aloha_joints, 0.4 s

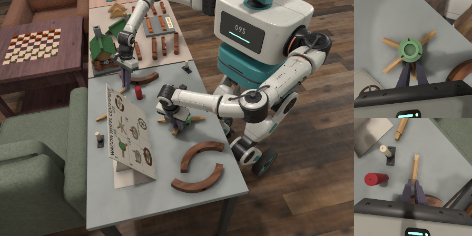R joints 90 76 -110 101 -99 56 18, 471 -419 16, 25 5 -97, 18 -98 0, 11. L joints 81 5 -97 71 -82 80 -93, 437 -38 17, -21 -9 -97, -39 92 0, 19. Torso joints 222. Base. Camera 852 521 910, -38 -52 -77, -77 64 -5
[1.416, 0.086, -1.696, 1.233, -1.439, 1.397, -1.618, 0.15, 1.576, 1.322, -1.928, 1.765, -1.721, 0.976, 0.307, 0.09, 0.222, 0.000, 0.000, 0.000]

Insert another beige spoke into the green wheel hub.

[1.418, 0.104, -1.697, 1.265, -1.443, 1.386, -1.569, 0.00, 1.601, 1.349, -1.910, 1.799, -1.714, 1.017, 0.298, 0.00, 0.222, 0.000, 0.000, 0.000]
